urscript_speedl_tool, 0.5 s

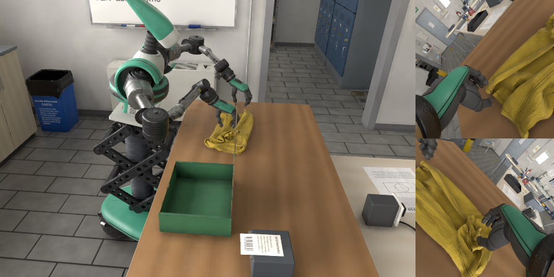R 93 711 1390, 8 100 0, 100 -8 5, 35, tips 15 22 124, 21 72 125, 4 72 125, -13 72 122, -27 74 109. L 182 729 1664, 9 100 -2, -91 9 41, 34, tips 15 -22 125, 21 -71 126, 4 -71 126, -13 -71 122, -28 -74 110. Base. Camera 1597, 0 49 87, 100 -1 0

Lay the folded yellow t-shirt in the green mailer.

speedl(in_tool([0.002, -0.014, -0.047, 0.03, 0.05, -0.65]), a=5) # right
rq_move(152) # right
set_thumb([0.000, -0.002, 0.000]) # right
set_index([0.000, 0.002, 0.000]) # right
set_middle([0.000, 0.002, 0.000]) # right
set_ring([0.000, 0.002, 0.000]) # right
set_little([0.000, 0.002, 0.000]) # right
speedl(in_tool([-0.024, -0.009, -0.048, -0.02, 0.04, 0.52]), a=5) # left
rq_move(153) # left
set_thumb([0.000, 0.002, 0.000]) # left
set_index([0.000, -0.003, 0.000]) # left
set_middle([0.000, -0.003, 0.000]) # left
set_ring([0.000, -0.004, 0.000]) # left
set_little([0.002, -0.002, 0.000]) # left
set_base([0.000, 0.000, 0.000])
